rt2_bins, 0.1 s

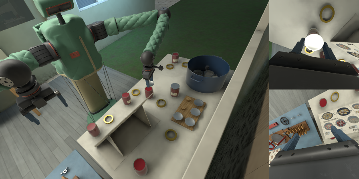R 654 -344 1204, 0 0 -100, 0 100 0, 110. L 629 248 940, 1 1 -100, 40 -92 0, 62. Base. Camera 1180 -261 1621, -60 40 -70, 66 74 -14

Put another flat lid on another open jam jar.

0 128 128 128 128 128 128 0 128 128 128 128 128 128 119 128 128 128
